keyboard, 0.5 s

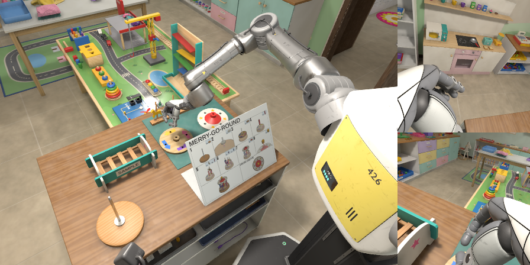R -112 835 822, -30 91 -27, -66 0 75, 3, tips 17 37 122, 19 64 124, 7 47 80, -11 43 71. L -138 451 107, -24 67 70, 78 -30 56, 104, tips 9 10 133, 25 -112 135, 7 -113 135, -11 -113 131. Base. Camera 1009, 2 73 68, 100 -3 0

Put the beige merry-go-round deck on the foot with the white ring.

R> d32 f77 w45 q5 j1 z27 thumb -3 -14 0 index -2 13 0 L> w1
